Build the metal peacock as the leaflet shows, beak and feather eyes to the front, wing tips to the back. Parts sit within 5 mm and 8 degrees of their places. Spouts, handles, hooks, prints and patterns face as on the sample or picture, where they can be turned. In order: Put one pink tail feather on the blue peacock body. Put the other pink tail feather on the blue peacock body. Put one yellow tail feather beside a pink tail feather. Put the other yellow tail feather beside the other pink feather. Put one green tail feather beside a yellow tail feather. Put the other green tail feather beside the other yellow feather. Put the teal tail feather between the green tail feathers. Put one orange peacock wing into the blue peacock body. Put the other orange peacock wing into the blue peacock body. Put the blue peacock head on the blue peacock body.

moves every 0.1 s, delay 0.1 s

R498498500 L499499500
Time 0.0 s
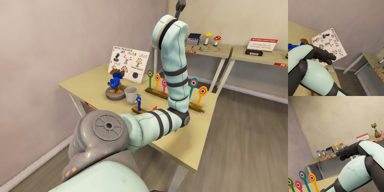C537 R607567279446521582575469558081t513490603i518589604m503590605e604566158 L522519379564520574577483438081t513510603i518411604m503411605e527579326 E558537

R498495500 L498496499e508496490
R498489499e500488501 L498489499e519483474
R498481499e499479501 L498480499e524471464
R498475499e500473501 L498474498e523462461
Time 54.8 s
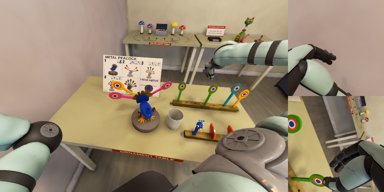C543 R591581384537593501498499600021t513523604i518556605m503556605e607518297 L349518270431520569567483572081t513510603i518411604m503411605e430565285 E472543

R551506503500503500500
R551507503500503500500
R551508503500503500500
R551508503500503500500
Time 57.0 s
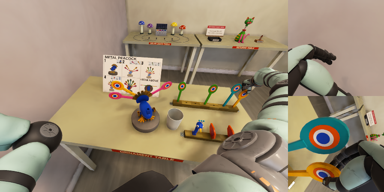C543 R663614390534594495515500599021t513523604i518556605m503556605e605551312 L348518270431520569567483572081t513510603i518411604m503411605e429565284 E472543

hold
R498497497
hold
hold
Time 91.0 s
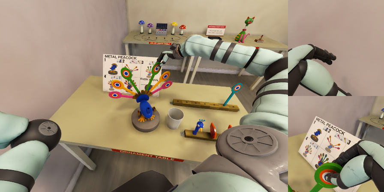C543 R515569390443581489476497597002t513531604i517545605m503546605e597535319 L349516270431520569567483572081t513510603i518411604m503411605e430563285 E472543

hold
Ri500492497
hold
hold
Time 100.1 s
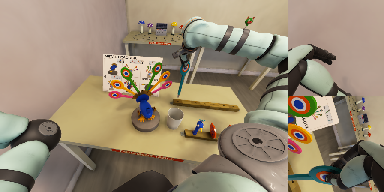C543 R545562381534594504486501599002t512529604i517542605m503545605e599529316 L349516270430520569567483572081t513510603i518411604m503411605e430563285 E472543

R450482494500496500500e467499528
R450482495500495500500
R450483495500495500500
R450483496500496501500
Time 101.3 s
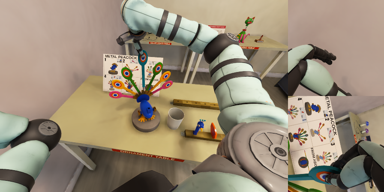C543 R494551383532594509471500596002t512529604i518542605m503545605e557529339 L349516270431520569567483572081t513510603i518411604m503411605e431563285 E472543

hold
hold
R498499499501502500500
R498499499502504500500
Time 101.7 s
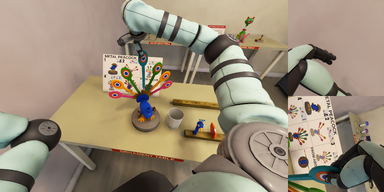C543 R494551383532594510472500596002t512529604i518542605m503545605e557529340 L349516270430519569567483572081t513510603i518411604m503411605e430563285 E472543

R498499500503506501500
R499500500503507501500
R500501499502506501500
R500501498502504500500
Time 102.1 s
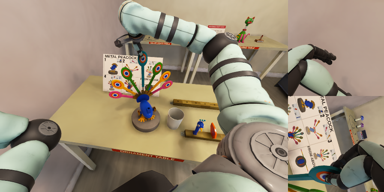C543 R493552384532594510481496598002t512529604i518542605m503545605e555528339 L349516270431520569567483572081t513510603i518411604m503411605e430563285 E472543

hold
R499499498
hold
hold
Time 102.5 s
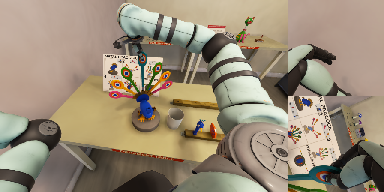C543 R493553383532594511483495598002t512529604i518542605m503545605e555528340 L349516270431520569567483572081t513510603i518411604m503411605e430563285 E472543

hold
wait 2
R501499498
Rt505515494i500495497
hold
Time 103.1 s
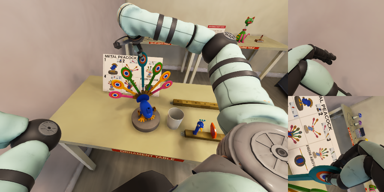C543 R493553383532594511483495598002t512530604i518543606m503545605e555528340 L349516270431520569567483572081t513510603i518411604m503411605e430563285 E472543

hold
R499498499
R498499499
R499502499
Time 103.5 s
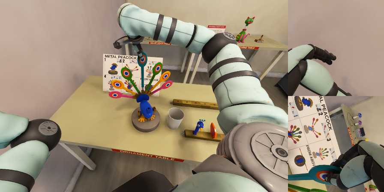C543 R493553384532594511483495598002t513530604i518543606m503545605e555528340 L349516270431520569567483572081t513510603i518411604m503411605e430563285 E472543

R500504499
hold
R500500498
hold
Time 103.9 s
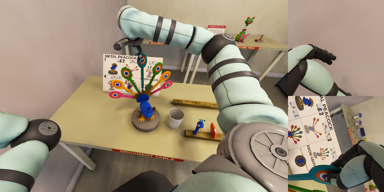C543 R493554384532594511483495598002t513530604i518543606m503545605e555529340 L349516270431520569567483572081t513510603i518411604m503411605e430563285 E472543

hold
R500503498e498507502
R500508498
R500510498500500501500
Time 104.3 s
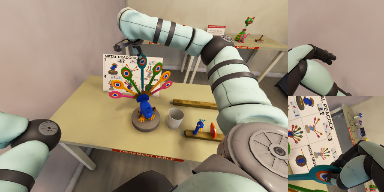C543 R493556384532594511483495598002t513530604i518543606m503545605e555530340 L349516270431520569567483572081t513510603i518411604m503411605e430563285 E472543

R501509499
R501504498500500500500
R500500498
hold
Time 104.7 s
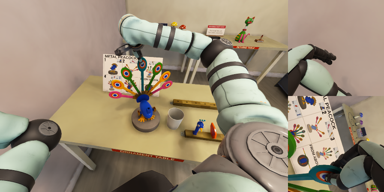C543 R493560384532594510483495598002t513530604i518543606m503545605e555533340 L349516270431520569567483572081t513510603i518411604m503411605e430563285 E472543

hold
Re496508502
Re493520504
Re493526504
Re490528504
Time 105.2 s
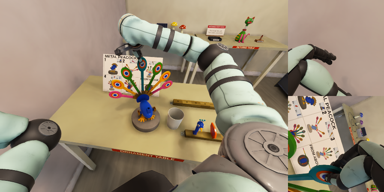C543 R493559384532594510483495598002t513530604i518543606m503545605e554539342 L349516270431520569567483572081t513510603i518411604m503411605e430562285 E472543

Re487530503 Le500501499
Re487525502
Rt503515495i499495497
hold
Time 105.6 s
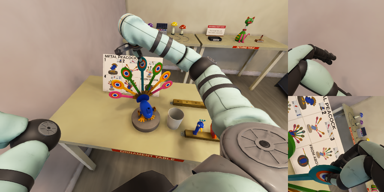C543 R493559384531594510483495598002t513530604i518543606m503545605e551547342 L349516270431520569567483572081t513510603i518411604m503411605e430562285 E472543

hold
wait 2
Rt502508498i499497499m500499500
Rt500500499i500501500m500499500
Rt500499500m500501500
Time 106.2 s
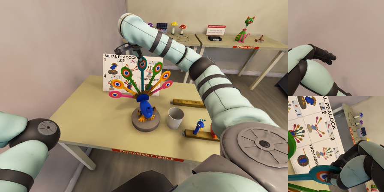C543 R493559384532594510483495598003t512528604i518543606m503545605e550548342 L349516270431520569567483572081t513510603i518411604m503411605e430562285 E472543

Rt500499500i500502501m500502500
Rt501499500i500504501m500503500
Rt501499500i500506501m500504500
Rt501494500i500513501m500507500
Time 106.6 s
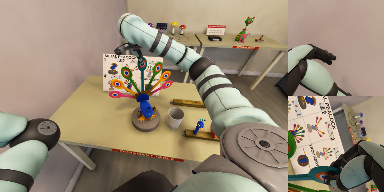C543 R493559384532594510483495598007t512526605i518543606m503547605e550548342 L349516270431520569567483572081t513510603i518411604m503411605e430562285 E472543

Ri500511500
Rt500498500i500510500
Rt500502500i500503499
hold
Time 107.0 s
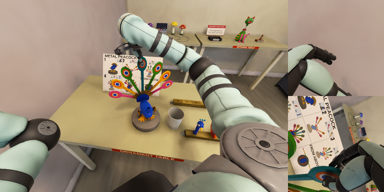C543 R493559384532594510483495598019t513522605i518555606m503554605e550548342 L349516270431520569567483572081t513510603i518411604m503411605e430562285 E472543

hold
R500493498t500499500i500501500m500502500
R500484498t500499500i500501500e500486500
R506477499500499500500i500501500e506477499 Le500501499
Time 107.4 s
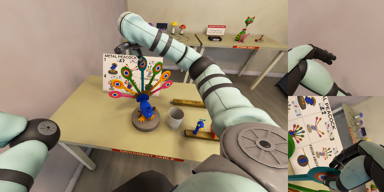C543 R493556384532594510483495598019t513523605i518555606m503555605e550545342 L349516270431520569567483572081t513510603i518411604m503411605e430563285 E472543

R516473500500496500500t500499500e516476497
R530481499500492499500e534484493
R544494497501489499500
R551507495501487499500
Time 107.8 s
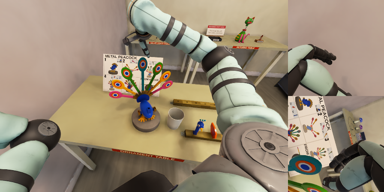C543 R505550384531594514472495596020t513523605i518556606m503556605e565539339 L349516270431520569567483572081t513510603i518411604m503411605e430563285 E472543

R551514493500487499500
R549520490499487499500
R546523488500487499500e553518468 Le500501499
R543525486500487498500e549518464 Le500501499
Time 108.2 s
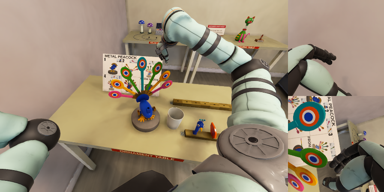C543 R526558381529593521453494588020t512523605i518556606m503556605e589547328 L349516270431520569567483572081t513510603i518411604m503411605e429563284 E472543

R541528484500487498500e546513459 Le500500499
R539531483500487498500e542514456 Le501502500
R538531483500487498500e533526458
R538532483499488498500e525542460
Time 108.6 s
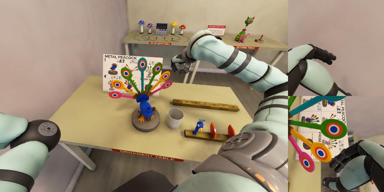C543 R543572375526592528436495576021t512523605i518556606m503556605e607555309 L349516270431519569567483572081t513510603i518411604m503411605e429563285 E472543

R539533483499489499500e519547458
R538534481500489499500e514547454
R537534479500488498500e508545453
R536535478500488498500
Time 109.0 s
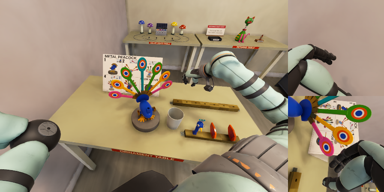C543 R560587367521592533423495563021t512523605i518556606m503556605e613576290 L349516270431520569567483572081t513510603i518411604m503411605e429563285 E472543

R535535477500488498500
R533535476499488498500
R532536476499488498500
R531536476500488498500e490524462
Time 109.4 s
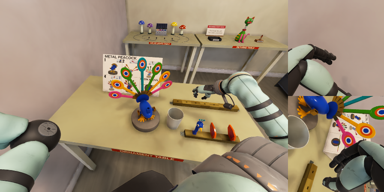C543 R573600359518591537413497550021t512523605i518556606m503556605e613587275 L349516270431520569567483572081t513510603i518411604m503411605e429563285 E472543

R530536475500488499500e489521464
R529536474499488499500e490515468
R529535473500488498500
R528535472500487498500
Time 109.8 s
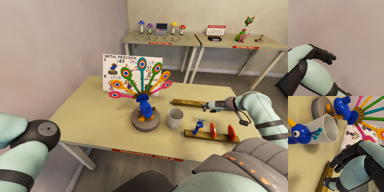C543 R588619347511591540405498531021t512523605i518556606m503556605e607597255 L349516270431520569567483572081t513510603i518411604m503411605e429563285 E472543

R526534472500487498500
R522533476500490498500
R515533483500493499500
R508529490500496499500e488512497
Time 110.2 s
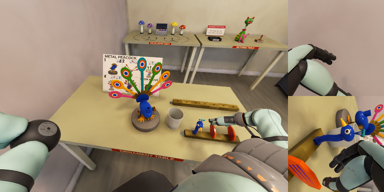C543 R597632338506591542401499517021t512523605i518556606m503556605e605599249 L349516270431519569567483572081t513510603i518411604m503411605e429563285 E472543

R503522496e489512501
R500514499
R499505499
hold
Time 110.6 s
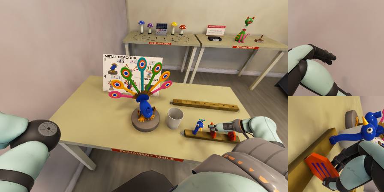C543 R599641337506590542401500514021t512523605i518556606m503556605e600603248 L349516270431520569567483572081t513510603i518411604m503411605e429563285 E472543

hold
hold
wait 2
R498499501
hold
